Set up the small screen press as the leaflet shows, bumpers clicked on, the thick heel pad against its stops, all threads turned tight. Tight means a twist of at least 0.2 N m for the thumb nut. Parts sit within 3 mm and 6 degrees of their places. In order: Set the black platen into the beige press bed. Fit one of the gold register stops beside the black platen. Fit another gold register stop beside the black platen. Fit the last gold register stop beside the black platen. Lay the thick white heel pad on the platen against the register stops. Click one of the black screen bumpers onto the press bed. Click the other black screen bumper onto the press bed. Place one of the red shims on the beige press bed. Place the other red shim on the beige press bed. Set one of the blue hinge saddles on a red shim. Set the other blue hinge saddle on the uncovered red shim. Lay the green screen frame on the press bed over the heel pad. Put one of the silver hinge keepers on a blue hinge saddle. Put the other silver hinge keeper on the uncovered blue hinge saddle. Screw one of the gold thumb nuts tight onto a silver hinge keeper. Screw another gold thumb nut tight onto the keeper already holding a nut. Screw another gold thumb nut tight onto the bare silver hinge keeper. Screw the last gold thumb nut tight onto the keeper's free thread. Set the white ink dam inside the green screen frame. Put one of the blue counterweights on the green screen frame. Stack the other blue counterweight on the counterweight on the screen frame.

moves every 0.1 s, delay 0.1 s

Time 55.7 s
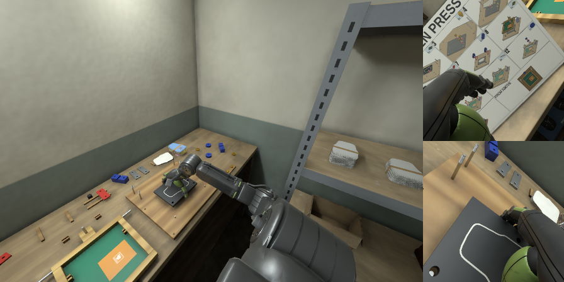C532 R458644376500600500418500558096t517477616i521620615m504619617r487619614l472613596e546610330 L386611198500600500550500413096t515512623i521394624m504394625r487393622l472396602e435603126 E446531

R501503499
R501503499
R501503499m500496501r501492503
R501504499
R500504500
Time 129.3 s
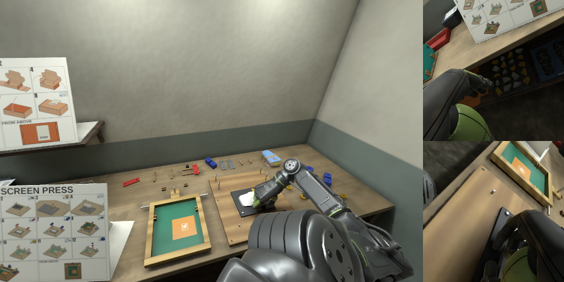C532 R556647352499600501403499476009t518530607i518563608m506544574r491540566l479539559e593601290 L386611198500600500550500413096t515512623i521394624m504394625r487393622l472396602e435603127 E446531

R498499506
R498499505
R498499504
R498499503
hold
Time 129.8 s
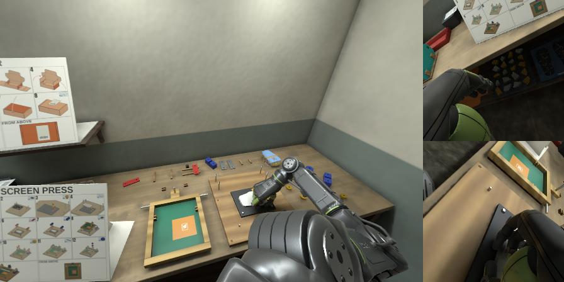C532 R555647355499600501403499476009t518530607i518563608m506544574r491540566l479539559e593601292 L386611198500600500550500413096t515512623i521394624m504394625r487393622l472396602e435603127 E446531

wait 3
R499500500
hold
hold
R499499500
hold
hold
R499492500
R499485500
R499482500
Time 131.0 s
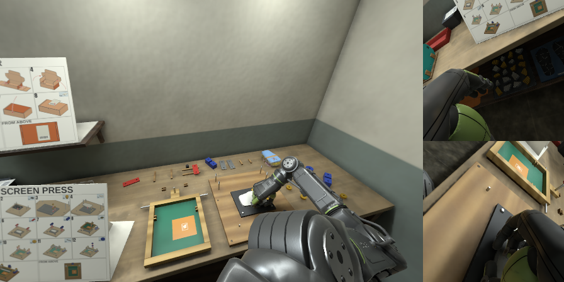C532 R555646355499600501403499476009t518530607i518563608m506544574r491540566l479539559e593600292 L386611198500600500550500413096t515512623i521394624m504394625r487393622l472396602e435603127 E446531

R499483500
R499489500
hold
hold
B501499500
